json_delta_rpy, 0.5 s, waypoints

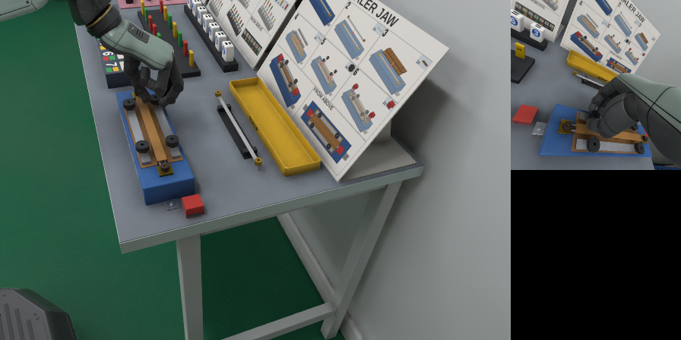R 603 29 876, -1 0 -100, 88 -48 -1, 15, tips 21 39 148, 31 73 149, 8 75 150, -14 51 68. Base. Camera 375 -690 1361, 42 60 -68, 86 -51 7

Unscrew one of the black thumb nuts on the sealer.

{"arm": {"position": {"x": 0.3, "y": -2.3, "z": 1.0}, "rotation": {"roll": 0.1, "pitch": -0.6, "yaw": 30.9}, "grip": 0.00, "thumb": {"thumb_x": -2.0, "thumb_y": 15.0, "thumb_z": -5.1}, "index": {"index_x": -1.0, "index_y": -5.9, "index_z": -2.1}, "middle": {"middle_x": 0.0, "middle_y": -7.0, "middle_z": -3.0}, "ring": {"ring_x": 0.0, "ring_y": -0.6, "ring_z": 0.0}}, "base": {"forward": -0.2, "left": 0.0, "turn_left": 0.0}}
